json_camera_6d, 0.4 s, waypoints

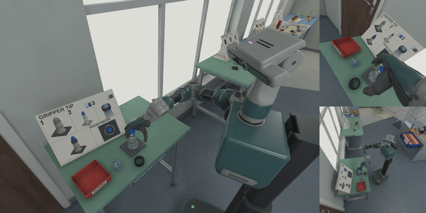R -118 158 858, -6 86 50, -95 -20 23, 80, tips 15 -1 124, 24 94 126, 7 94 126, -10 41 66, -21 39 60. Base. Camera 844, 1 -78 -63
{"arm": {"position": [-0.118, 0.158, 0.858], "rotation": [-0.300, 0.460, -0.836, -0.952, -0.201, 0.231], "gripper": 0.080, "thumb": [0.015, -0.001, 0.124], "index": [0.024, 0.094, 0.126], "middle": [0.007, 0.094, 0.126], "ring": [-0.010, 0.041, 0.066], "little": [-0.021, 0.039, 0.060]}, "base": [0.000, 0.000, 0.000]}

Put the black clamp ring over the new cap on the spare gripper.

{"arm": {"position": [-0.117, 0.266, 0.912], "rotation": [0.001, 0.634, -0.774, -1.000, -0.008, -0.008], "gripper": 0.080, "thumb": [0.015, -0.001, 0.124], "index": [0.024, 0.094, 0.126], "middle": [0.007, 0.094, 0.126], "ring": [-0.010, 0.041, 0.066], "little": [-0.021, 0.039, 0.059]}, "base": [0.000, 0.000, 0.000]}
